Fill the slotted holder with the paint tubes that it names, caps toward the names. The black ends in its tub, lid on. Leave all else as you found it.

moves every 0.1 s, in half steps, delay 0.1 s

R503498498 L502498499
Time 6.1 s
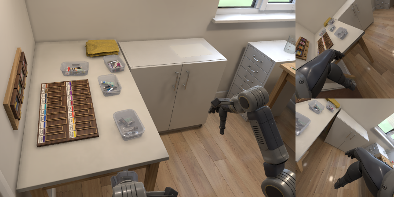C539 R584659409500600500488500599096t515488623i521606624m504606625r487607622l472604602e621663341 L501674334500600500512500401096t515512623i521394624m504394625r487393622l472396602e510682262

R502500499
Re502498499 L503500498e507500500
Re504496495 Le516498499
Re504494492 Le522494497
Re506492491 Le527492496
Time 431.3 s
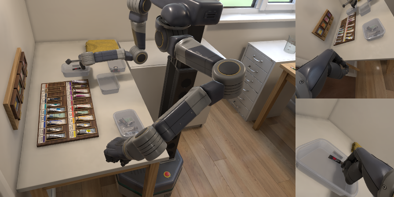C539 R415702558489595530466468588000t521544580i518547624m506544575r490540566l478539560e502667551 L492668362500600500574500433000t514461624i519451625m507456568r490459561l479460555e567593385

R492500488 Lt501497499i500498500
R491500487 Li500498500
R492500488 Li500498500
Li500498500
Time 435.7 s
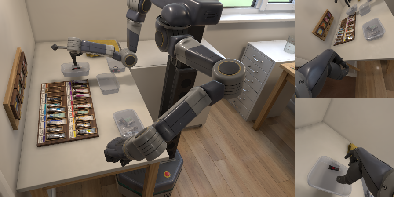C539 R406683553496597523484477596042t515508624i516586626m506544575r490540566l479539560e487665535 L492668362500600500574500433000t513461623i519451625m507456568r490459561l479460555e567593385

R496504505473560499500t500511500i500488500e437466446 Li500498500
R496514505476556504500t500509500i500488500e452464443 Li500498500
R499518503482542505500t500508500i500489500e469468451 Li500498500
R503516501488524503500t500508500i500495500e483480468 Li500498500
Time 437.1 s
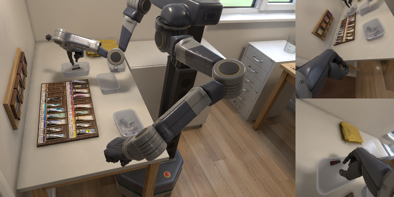C539 R406687552500600500534500594010t515529624i516564625m506543575r490540567l478539560e472655518 L492668362500600500574500433000t513461623i519451625m507456568r490459561l479460555e567593385

R502482503500492500500t500484500i500517500r500500499e503496493 Li500498500
R502478506499478498500e512498489 Lt501496500i500498500
R500484507498456497500e528512503 Li500498500
R501492509501440497500e542526522 Lt501496499i500498500
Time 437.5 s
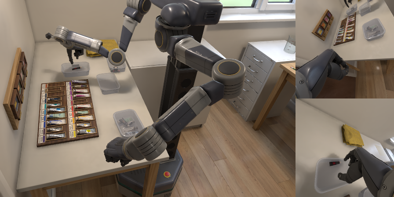C539 R406684553501600499516500599033t515514624i516581625m506543575r490540566l478539560e476656518 L492668362500600500574500433000t513461623i519451625m507456568r490459561l479460555e567593385

R502498511501430497500 Li500498500
R501500512499426496500 Li500498500
R500500510501426494500 Li500498500
R501500509502428496500 Li500498500
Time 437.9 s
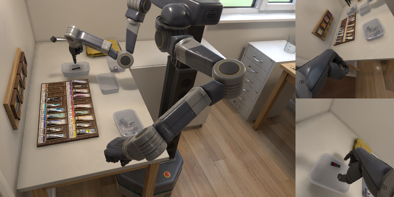C539 R406683555504600502463500593035t515513624i516581625m506543575r490540566l478539560e486663528 L492668362500600500574500433000t513461623i519451625m507456568r490459561l479460555e567593385

R501500509502426496500 Li500498500
R501498509502426496500 Li500498500
R504500509502426496500 Li500498500
R504500509503426498500 Li500498500
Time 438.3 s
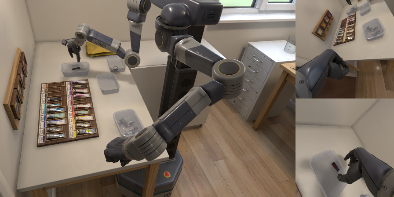C539 R406683556505600506419500559035t515513624i516581625m506543575r490540566l478539560e495667540 L492668362500600500574500433000t513461623i519451625m507456568r490459561l479460555e567593385

R502500511503426498500 Li500498500
R502502511503426498500 Li500498500
R504504509504426499500
R504510509503430501500
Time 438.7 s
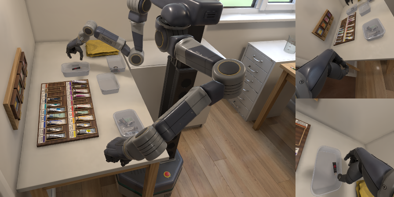C539 R406684558502599511401501514035t515513624i516581625m506543575r490540566l478539560e499667546 L492668362500600500574500433000t513461623i519451625m507456568r490459561l479460555e567593385

R504520509503434501500
R503526508503448501500 Li500497500
R502522506501468502500 Li500497500
R502512503501486502500 Li500498500
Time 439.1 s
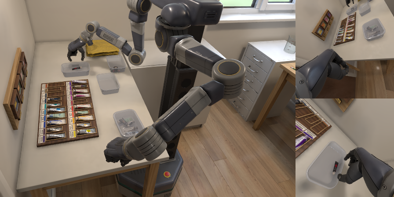C539 R406688559496599513405500469035t515513624i516581625m506543575r490540566l478539560e501667547 L492668362500600500574500433000t514461623i519451625m507456568r490459561l479460555e567593385

R501504502500496500500 Li500498500
Li500498500
Li500498500
Li500498500
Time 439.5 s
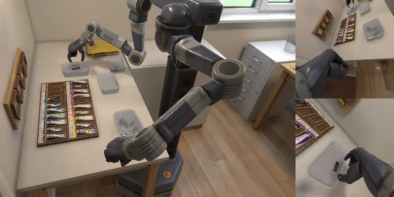C539 R406689559496599513406500467035t515513624i516581625m506543575r490540566l478539560e501667547 L492668362500600500574500433000t514461623i519451625m507456568r490459561l479460555e567593385

Li500498500
Li500498500
Li500498500
Li500498500
R502502503 Li500498500
R505506504 Li500498500
R505520504 Li500498500
R502536503 Li500498500
R502546503 Li500498500
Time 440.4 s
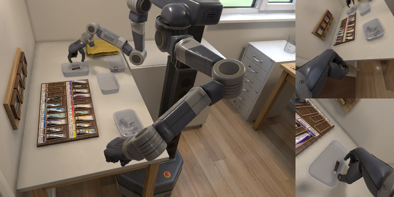C539 R407692560496599513405500467035t515513624i516581625m506543575r490540566l478539560e503667549 L492668362500600500574500433000t514461623i519451625m507456568r490459561l479460555e567593385

R501548502 Li500498500
R501540502 Li500498500
R501526502 Li500498500
R501512502500500500500 Li500498500
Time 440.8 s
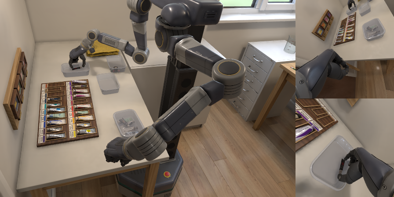C539 R407701560496599513406501467035t515513624i516581625m506543575r490540566l478539560e507667552 L492668362500600500574500433000t514461623i519451625m507456568r490459561l479460555e567593385

Li500498500
Rt500501500i500498500 Li500498500
R499502503 Li500498500
R498502501t500503500m500500499 Li500498500
R498502501t500507500i500494500m500500497r500500498l501500498 Li500498500
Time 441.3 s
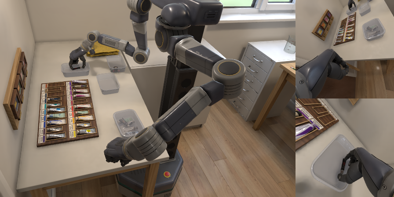C539 R407702559496599513406500467034t515514624i515580625m506543575r490540566l478539560e506667552 L492668362500600500574500433000t514461623i519451625m507456568r490459561l479460555e567593385

R498502501r500500497l501500497
Rm500500497r500500497
R501502502500504500500t499500500i500499500m500500502r500500502l500500501
R502502499500512500500r500500502
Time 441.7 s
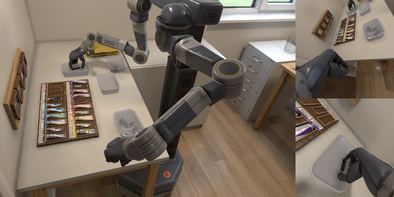C539 R406702559496599513406500467032t515515625i515579625m506544572r490540563l479539557e506667552 L492668362500600500574500433000t514461623i519451625m507456568r490459561l479460555e567593385

R502502496500520500500r500500502
R502500496500528500500t501501500r500500501
R503502493499532498500i501498500 Lt501497499
R502502492499534498500t501502500
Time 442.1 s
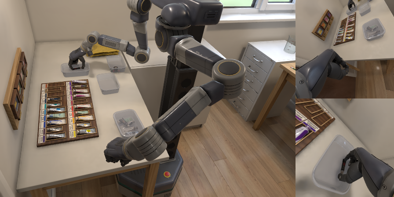C539 R406702558498599514401500484033t515514625i515579625m506544574r490540566l479539559e508667555 L492668362500600500574500433000t514461623i519451625m507456568r490459561l479460555e567593385

R502502492502534499500
R502502492502536499500
R500502493499534498500i500497500
R500502493500530500500
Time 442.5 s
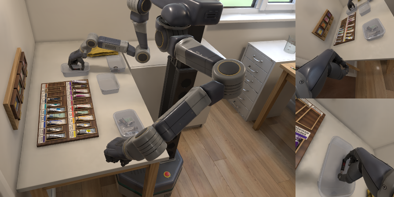C539 R407702556501599514400500507033t515514625i515579625m506544574r490540566l479539559e508667555 L492668362500600500574500433000t514461623i519451625m507456568r490459561l479460555e567593385

R499502496500522500500t500503499
hold
R503502501t500499499i500501500
R506502501
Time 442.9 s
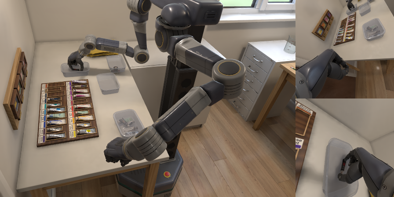C539 R406702555503599514403500523032t515514624i515579625m506544574r490540566l479539559e506667554 L492668362500600500574500433000t514461623i519451625m507456568r490459561l479460555e567593385

R508502502t501498500
Rt500498501i500501500
hold
Ri501500500
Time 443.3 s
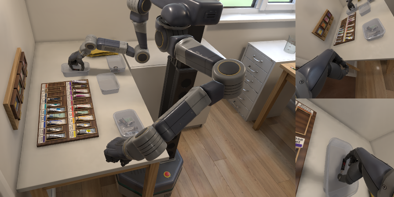C539 R407702554503599514403500523036t515512624i515582625m506544574r490540566l479539559e507667555 L492668362500600500574500433000t514461623i519451625m507456568r490459561l479460555e567593385

hold
R501494502 Li500498500
R501484502
R499460503t500509500i500492500
R499432503t500512500i499488500
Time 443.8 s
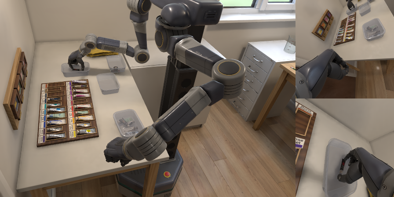C539 R407698554504599514403501522034t515513625i516580625m506544574r490540566l479539559e506667553 L492668362500600500574500433000t514461623i519451625m507456568r490459561l479460555e567593385

R501424502500508500500t500511500i499488500
R502434503498522501500t500511500i500489500 Li500498500
R502456503496540501500t500502499i500497499 Li500498500
R504480502494558502500t501506499i501494499m500500497r500501498l500500498 Li500498500
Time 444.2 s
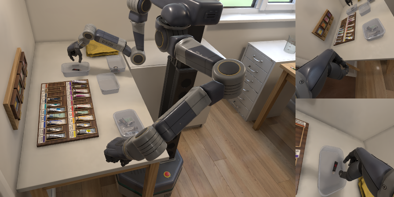C539 R408684554505599511408500538014t515526625i515566625m506543574r490540566l479539559e499667547 L492668362500600500574500433000t514461623i519451625m507456568r490459561l479460555e567593385

R504494502495568503500t500501500i500499500m500500501r500501500l500500501 Li500498500
R505498504496572505500t500504500i500496500m500500499r500500499l501500500e467494455 Li500498500
R505500504496574505500t500504499i500496499m500500498r500500498l501500498 Li500498500
R507502503496574505500t500501500i500499500m500500501r500500501l500499500 Li500498500
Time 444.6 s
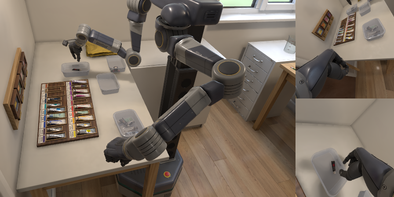C539 R408683554506600505435500576010t515529624i516564625m506543573r490540565l479539559e494667541 L492668362500600500574500433000t514461623i519451625m507456568r490459561l479460555e567593385

R507500503497574507500t500504499i500497499m500500499r499500500l500500499 Li500498500
R507500503497574507500t500499500i500501500m500500502r500500502l500500502 Li500498500
R507504503499570506500t500504499i500497499m500500499r500500499l500501499 Li500498500
R505514504501566504500i500498500m500500497r500500497l500500498 Li500498500
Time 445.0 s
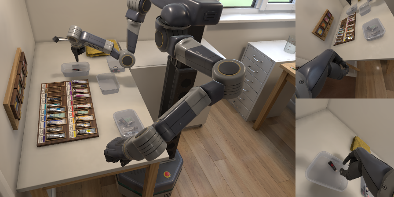C539 R410684554502600500491500600006t515531623i516562624m506543573r490540565l479539559e484663529 L492668362500600500574500433000t514461623i519451625m507456568r490459561l479460555e567593385

R504518502501552504500 Li500498500
R504516502499530503500m500500497r500500497l501500498 Li500498500
R502512503499514503500t499495501i499504501m500499503r500500502l500500502 Li500498500
Rr500501503l501499502 Li500498500
